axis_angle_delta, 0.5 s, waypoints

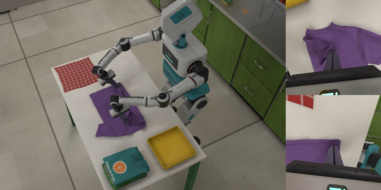R 484 -191 824, -49 0 -87, -87 1 49, 4. L 565 136 826, -22 0 -98, 98 0 -22, 2. Base. Camera 992 1272 2557, -29 -57 -77, -89 45 -1

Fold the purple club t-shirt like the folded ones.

right position: 1.5 0.0 0.0; rotation: 0.03 -1.00 0.05 11.4; gripper: 4.0
left position: 2.6 -0.1 0.0; rotation: 0.03 -1.00 0.00 5.8; gripper: 4.5
base: -0.1 0.0 0.0
